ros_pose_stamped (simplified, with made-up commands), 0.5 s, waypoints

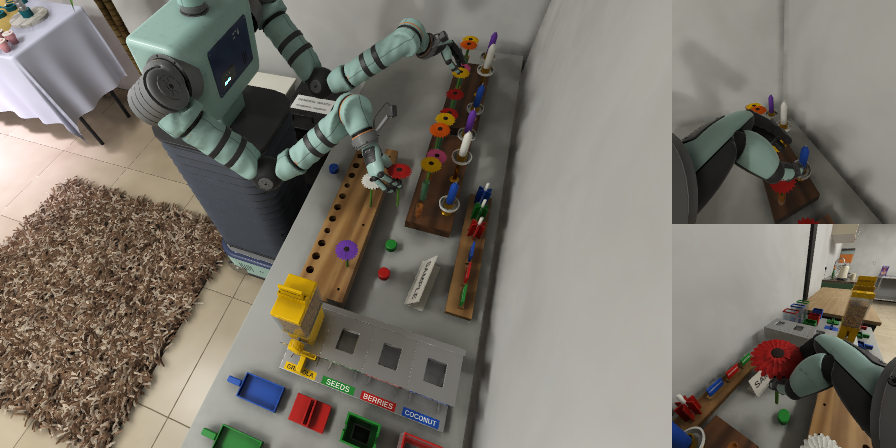R 599 -172 231, 68 6 -73, 9 -100 1, 0, tips 13 31 104, 18 43 106, 4 44 105. L 660 284 259, 71 -6 -70, -7 -100 0, 29, tips 12 -19 105, 18 -60 106, 3 -60 105. Base. Camera 693 -711 898, -25 49 -84, 94 35 -7
right_pose: {position: {x: 0.5991, y: -0.1715, z: 0.2305}, orientation: {x: -0.929, y: -0.045, z: -0.366, w: 0.014}}
right_gripper: {position: 0.0000}
right_thumb: {thumb_x: 0.0129, thumb_y: 0.0309, thumb_z: 0.1043}
right_index: {index_x: 0.0179, index_y: 0.0431, index_z: 0.1058}
right_middle: {middle_x: 0.0036, middle_y: 0.0439, middle_z: 0.1052}
left_pose: {position: {x: 0.6599, y: 0.2842, z: 0.2587}, orientation: {x: 0.921, y: -0.033, z: 0.388, w: 0.016}}
left_gripper: {position: 0.0287}
left_thumb: {thumb_x: 0.0125, thumb_y: -0.0188, thumb_z: 0.1048}
left_index: {index_x: 0.0181, index_y: -0.0602, index_z: 0.1056}
left_middle: {middle_x: 0.0030, middle_y: -0.0599, middle_z: 0.1050}
base: {forward: 0.0000, left: 0.0000, turn_left: 0.000}

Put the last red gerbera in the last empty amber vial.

right_pose: {position: {x: 0.6545, y: -0.1056, z: 0.1919}, orientation: {x: -0.931, y: -0.081, z: -0.356, w: 0.029}}
right_thumb: {thumb_x: 0.0136, thumb_y: 0.0359, thumb_z: 0.1027}
right_index: {index_x: 0.0177, index_y: 0.0407, index_z: 0.1053}
right_middle: {middle_x: 0.0037, middle_y: 0.0430, middle_z: 0.1049}
left_pose: {position: {x: 0.6600, y: 0.2844, z: 0.2586}, orientation: {x: 0.920, y: -0.033, z: 0.389, w: 0.014}}
left_thumb: {thumb_x: 0.0126, thumb_y: -0.0186, thumb_z: 0.1048}
left_index: {index_x: 0.0180, index_y: -0.0596, index_z: 0.1056}
base: {forward: 0.0007, left: 0.0009, turn_left: 0.000}
